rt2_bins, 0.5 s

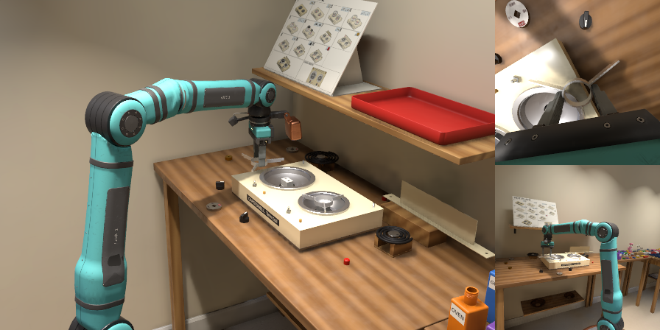R 721 33 110, 0 0 -100, 54 84 0, 53. Base. Camera -606 -1194 826, 67 64 -38, 69 -72 -1

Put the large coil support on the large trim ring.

0 133 64 122 127 127 162 156 128 128 128
